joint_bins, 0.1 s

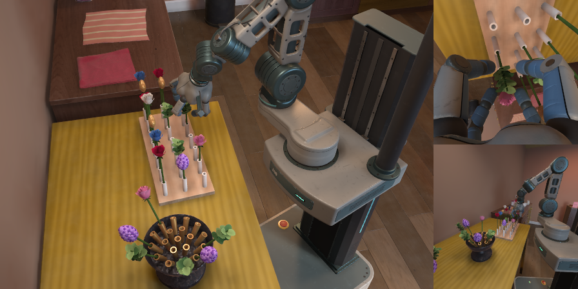R joints 90 -80 -10 148 30 32 41, 265 -352 958, 4 -44 -90, 35 -83 43, 51, tips 0 -35 158, 35 0 157, 0 35 157, -34 0 158. Torso joints 595. Base. Camera 771 571 1847, -39 -58 -71, -83 56 0

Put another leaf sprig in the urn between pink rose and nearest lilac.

128 129 129 128 127 127 128 67 128 129 128 127 128 128 128 127 128 129 128 128 128 128 128 128
